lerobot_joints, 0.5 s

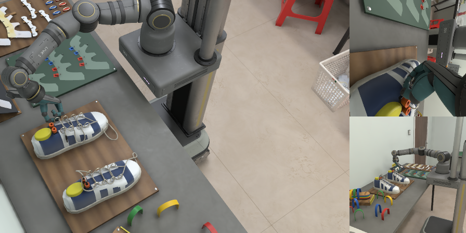R joints 24 82 73 51 139 -96 -5, 543 112 906, 16 63 -76, -92 -19 -35, 0, tips 15 32 90, 16 43 91, 5 36 59. Torso joints 576. Base. Camera 723 892 2103, -38 -41 -83, -82 57 9
{"j1.pos": 23.9, "j2.pos": 81.7, "j3.pos": 72.8, "j4.pos": 51.1, "j5.pos": 139.3, "j6.pos": -96.1, "j7.pos": -5.3, "grip.pos": 0, "thumb_x.pos": 14.9, "thumb_y.pos": 32.1, "thumb_z.pos": 89.7, "index_x.pos": 16.0, "index_y.pos": 43.3, "index_z.pos": 91.1, "middle_x.pos": 5.3, "middle_y.pos": 36.5, "middle_z.pos": 58.9, "t1.pos": 576.3, "forward.pos": 0.0, "left.pos": 0.0, "turn_left.pos": 0.0}

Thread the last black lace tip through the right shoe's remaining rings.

{"j1.pos": 22.9, "j2.pos": 88.3, "j3.pos": 72.6, "j4.pos": 41.7, "j5.pos": 144.1, "j6.pos": -100.4, "j7.pos": -2.4, "grip.pos": 0, "thumb_x.pos": 15.6, "thumb_y.pos": 38.0, "thumb_z.pos": 86.8, "index_x.pos": 17.3, "index_y.pos": 38.1, "index_z.pos": 88.4, "middle_x.pos": 5.4, "middle_y.pos": 36.5, "middle_z.pos": 55.0, "t1.pos": 576.3, "forward.pos": 0.0, "left.pos": 0.0, "turn_left.pos": 0.0}
